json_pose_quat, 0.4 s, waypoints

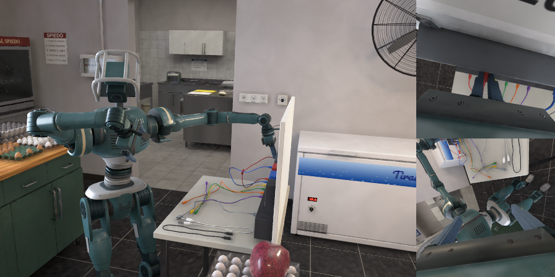R 418 -114 412, -48 61 -62, 35 -52 -78, 110. L 356 747 206, 26 19 -95, 59 -81 0, 10. Base. Camera 1606 -738 771, -75 61 -24, 62 78 2
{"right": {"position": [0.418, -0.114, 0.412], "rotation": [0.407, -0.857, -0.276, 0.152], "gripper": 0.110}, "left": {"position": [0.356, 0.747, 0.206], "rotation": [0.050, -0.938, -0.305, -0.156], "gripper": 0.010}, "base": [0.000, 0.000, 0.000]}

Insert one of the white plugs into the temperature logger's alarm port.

{"left": {"position": [0.356, 0.747, 0.207], "rotation": [0.053, -0.938, -0.304, -0.158], "gripper": 0.021}}
